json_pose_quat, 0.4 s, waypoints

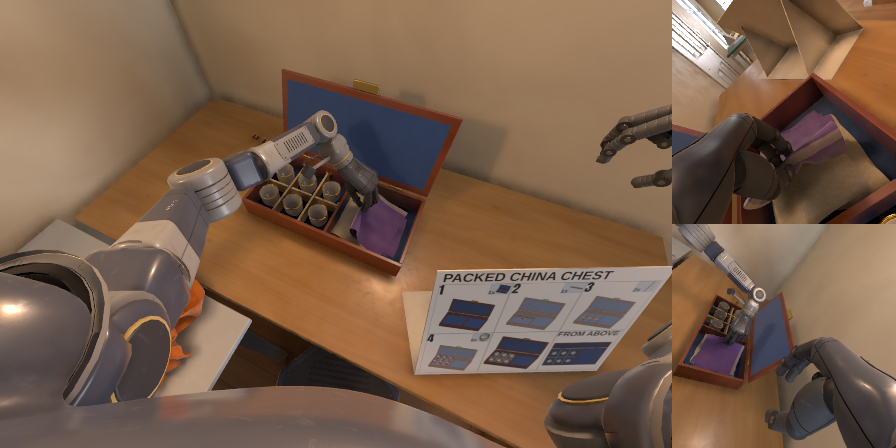R 428 -361 1198, 15 21 -97, 55 79 26, 42, tips 15 18 125, 24 75 125, 6 75 125, -10 40 66, -21 39 60. L 539 5 871, -5 -13 -99, 36 92 -14, 0, tips 17 -43 122, 24 -59 126, 4 -56 125, -10 -43 56, -22 -42 51. Base. Head 9 59. Camera 102 9 1476, 51 8 -86, 16 -99 0
{"right": {"position": [0.428, -0.361, 1.198], "rotation": [0.040, 0.298, 0.946, 0.124], "gripper": 0.042, "thumb": [0.015, 0.018, 0.125], "index": [0.024, 0.075, 0.125], "middle": [0.006, 0.075, 0.125], "ring": [-0.010, 0.040, 0.066], "little": [-0.021, 0.039, 0.060]}, "left": {"position": [0.539, 0.005, 0.871], "rotation": [0.012, -0.186, -0.980, 0.068], "gripper": 0.000, "thumb": [0.017, -0.043, 0.122], "index": [0.024, -0.059, 0.126], "middle": [0.004, -0.056, 0.125], "ring": [-0.010, -0.043, 0.056], "little": [-0.022, -0.042, 0.051]}, "base": [0.000, 0.000, 0.000], "head": [0.157, 1.024]}

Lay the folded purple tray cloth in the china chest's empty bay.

{"right": {"rotation": [0.038, 0.299, 0.946, 0.122], "thumb": [0.015, 0.020, 0.125], "little": [-0.022, 0.039, 0.059]}, "left": {"position": [0.539, 0.008, 0.865], "rotation": [0.012, -0.189, -0.980, 0.068], "thumb": [0.019, -0.066, 0.111], "index": [0.021, -0.042, 0.119], "middle": [0.005, -0.043, 0.118], "ring": [-0.011, -0.044, 0.055], "little": [-0.021, -0.041, 0.051]}}
